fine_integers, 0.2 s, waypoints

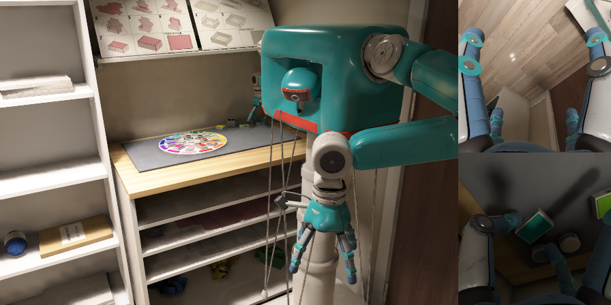R -202 -734 42, 0 0 -100, 33 -94 0, 43, tips 0 -28 124, 96 0 109, 0 28 123, -95 0 110. L 343 424 108, 0 0 -100, 0 -100 0, 126, tips 0 73 123, 73 0 123, 0 -73 123, -73 0 123. Base. Camera 753 869 550, -40 -85 -35, -90 44 -4
-20160,-73380,4161,30952,5323,-82,4277,0,-2839,12355,9601,0,10854,0,2778,12342,-9495,0,10973,34300,42381,10836,-31413,-8,11,12610,0,7272,12312,7280,0,12308,0,-7280,12308,-7278,0,12309,0,0,0

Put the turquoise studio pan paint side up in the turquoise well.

-20075,-73460,4148,30956,5329,-76,4329,0,-2849,12354,9630,0,10828,0,2789,12337,-9697,0,10773,34311,42377,10831,-31414,-8,13,12610,0,7274,12311,7282,0,12307,0,-7282,12307,-7282,0,12307,7,-2,0
